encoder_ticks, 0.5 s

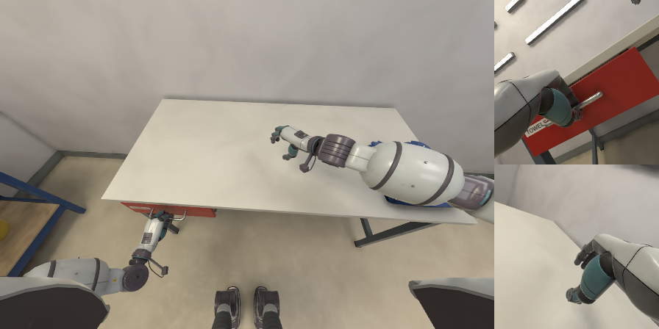R joints 60 63 -68 126 21 -37 51, 616 -142 953, 32 20 -93, 79 49 38, 63, tips 21 16 153, 30 99 155, 6 99 154. L joints 34 70 -96 108 -79 -74 141, 397 370 709, 71 -5 -71, -70 4 -71, 0, tips 22 -50 152, 29 -62 154, 7 -57 152. Torso joints 524. Base. Head 0 55. Camera 154 0 1488, 57 0 -82, 0 -100 0
2730,2768,1279,3482,2284,1624,2626,63,21,16,153,30,99,155,6,99,154,2432,2846,956,3280,1151,1209,3653,0,22,-50,152,29,-62,154,7,-57,152,524,0,0,2048,2048,2673

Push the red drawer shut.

2729,2768,1279,3482,2283,1625,2626,63,21,17,153,30,100,154,6,100,155,2439,2847,962,3280,1158,1222,3650,0,26,-83,137,28,-40,144,6,-51,148,524,0,0,2048,2048,2673
